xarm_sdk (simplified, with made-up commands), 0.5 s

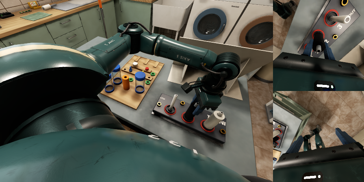R 326 -336 295, 1 -1 -100, -38 -92 1, 110. L 429 98 116, 0 1 -100, 73 69 0, 35. Base. Head 50 49. Camera 79 59 519, 42 50 -76, 76 -65 0
right.set_servo_cartesian([326.4, -335.6, 294.7, 179.7, -0.9, -22.5])
right.set_gripper_position(850)
left.set_servo_cartesian([428.5, 98.4, 116.0, 179.8, -0.5, 133.3])
left.set_gripper_position(271)
base.move(0.0, 0.0, 0.0)
head.move(49.6, 49.2)

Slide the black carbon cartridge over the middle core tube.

right.set_servo_cartesian([326.8, -335.7, 294.4, 179.6, -0.8, -22.5])
left.set_gripper_position(402)
head.move(49.4, 49.2)
